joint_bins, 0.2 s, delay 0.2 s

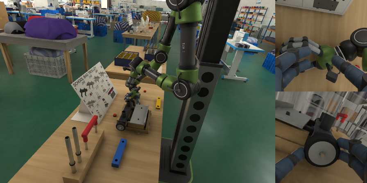R joints -2 4 41 55 -98 -77, 309 15 58, 4 100 2, 87 -4 50, 49, tips 0 -33 145, 12 33 146, -12 33 146. L joints -38 -20 118 39 -56 113, 333 -52 177, 25 -23 -94, -2 -97 23, 33, tips 0 26 145, 12 -25 147, -12 -25 147. Torso joints 707. Base. Camera 137 957 685, 12 -87 -49, -98 -18 7

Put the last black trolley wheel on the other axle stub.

127 128 127 129 129 128 68 128 128 128 128 128 128 128 128 128 128 128 128 128 128 128 68 128 128 128 128 128 128 128 128 128 128 128 128 128
